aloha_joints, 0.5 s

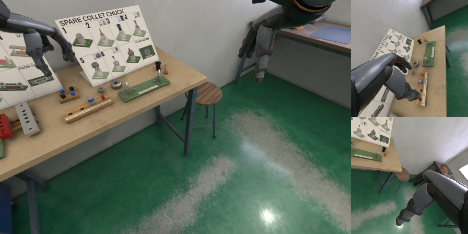R joints 71 71 -27 110 -104 102 -133, 498 -160 270, 0 0 -100, 100 0 0, 96, tips 17 -13 122, 29 106 123, 6 107 125, -18 107 121. L joints 21 84 13 118 86 -88 25, 516 365 243, 1 0 -100, -99 16 -1, 67, tips 17 -4 124, 27 -87 125, 6 -88 125, -13 -40 67. Torso joints 549. Base. Camera 129 6 454, 69 5 -73, 7 -100 0
[0.375, 1.473, 0.223, 2.068, 1.495, -1.533, 0.441, 0.70, 0.017, -0.004, 0.124, 0.027, -0.087, 0.125, 0.006, -0.088, 0.125, -0.013, -0.040, 0.067, 1.243, 1.244, -0.463, 1.912, -1.808, 1.776, -2.319, 1.00, 0.017, -0.013, 0.122, 0.029, 0.106, 0.123, 0.006, 0.107, 0.125, -0.018, 0.107, 0.121, 0.549, 0.000, 0.000, 0.000]

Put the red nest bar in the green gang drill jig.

[0.097, 1.292, 0.535, 1.867, 1.535, -1.605, -0.126, 0.53, 0.017, -0.014, 0.124, 0.027, -0.079, 0.125, 0.006, -0.078, 0.125, -0.013, -0.039, 0.067, 1.243, 1.244, -0.464, 1.912, -1.809, 1.777, -2.319, 1.00, 0.017, -0.013, 0.122, 0.029, 0.106, 0.124, 0.006, 0.107, 0.125, -0.018, 0.107, 0.121, 0.549, 0.000, 0.000, -0.001]
